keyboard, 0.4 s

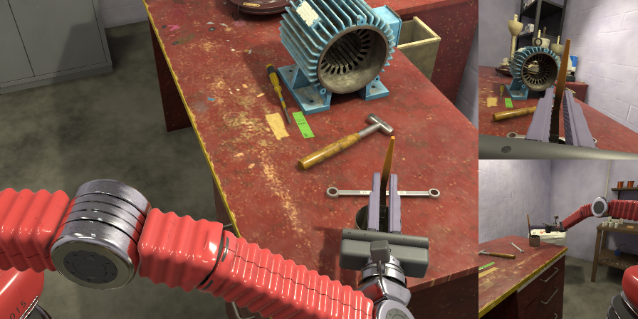R 221 692 666, 19 -9 98, 98 -2 -19, 16. Camera 834, -3 69 73, 100 4 0

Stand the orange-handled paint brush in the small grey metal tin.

> a1 f7 w1 x16
